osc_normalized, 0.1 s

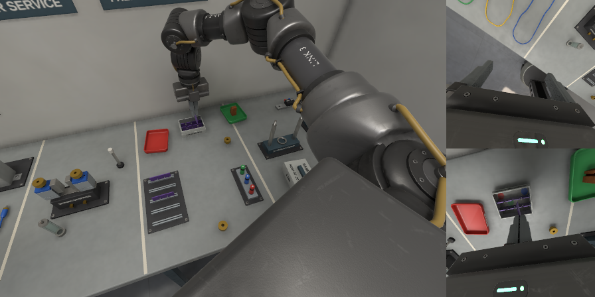R 627 -345 97, 0 0 -100, -32 -95 0, 1. L 471 388 243, 0 0 -100, 0 -100 0, 110. Base. Head -40 50. Camera 109 -49 583, 49 -41 -76, -64 -77 0

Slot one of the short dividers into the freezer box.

[0.016, -0.016, -0.040, -0.003, -0.004, -0.013, 1.00, 0.000, 0.000, 0.000, 0.000, 0.000, 0.000, -1.00, 0.000, 0.000, 0.000, 0.000, 0.000]
